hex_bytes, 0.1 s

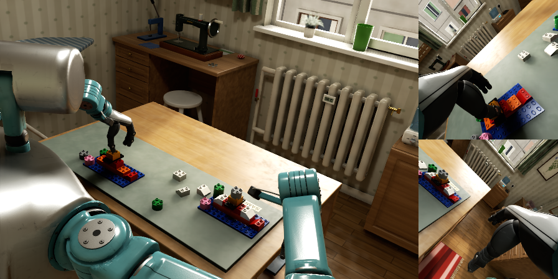R 249 587 676, 0 100 0, 61 0 79, 96, tips 15 -12 123, 21 106 124, 4 106 125. L -221 637 1114, 0 100 0, -59 0 -81, 44, tips 15 -17 124, 21 -77 125, 4 -76 125. Camera 750, 4 47 88, 100 -9 0

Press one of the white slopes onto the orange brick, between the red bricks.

80180180080080080000080080080080080080080080080090C79B7FE7FF8028178A3800800800800800800800800800
